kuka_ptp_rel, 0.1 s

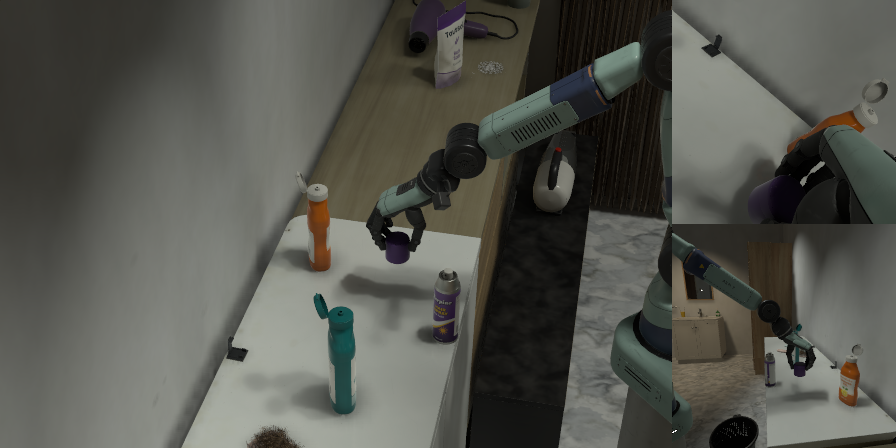R joints -37 15 11 110 -6 18 4, 369 387 125, 1 0 -100, 67 74 0, 38, tips 15 20 124, 20 72 126, 4 74 125, -12 66 122, -28 68 109. Camera -974 1284 1389, 69 -40 -60, -51 -86 -2

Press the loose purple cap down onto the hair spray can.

PTP_REL {A1 0.74, A2 -2.97, A3 1.65, A4 0.45, A5 2.51, A6 2.50, A7 -2.70}
GRIP(22.9)
